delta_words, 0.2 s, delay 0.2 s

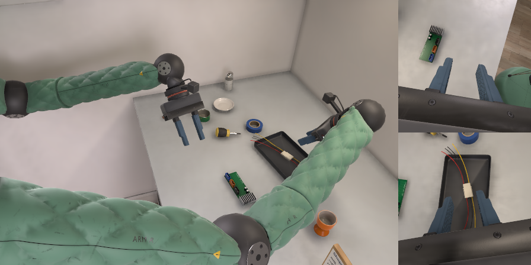R 340 680 717, -42 79 44, 72 0 69, 38. L -12 628 657, 34 73 -60, -88 1 -48, 40. Camera 804, 0 68 74, 100 -1 0

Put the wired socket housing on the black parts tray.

R right 8 up 17 near 8 tipnear 2 tipright 1 L down 1
